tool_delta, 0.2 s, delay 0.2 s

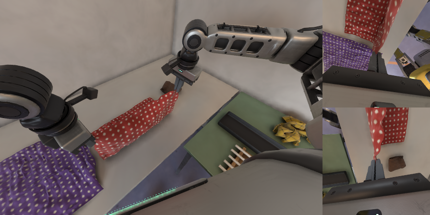R 70 321 360, -10 99 11, -76 -15 63, 2. L -212 321 124, -3 100 4, 76 5 -64, 2. Base. Head -17 52. Camera 1342, 0 78 62, 100 0 0

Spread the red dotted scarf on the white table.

R501507506502499500501 L499493506499500500498
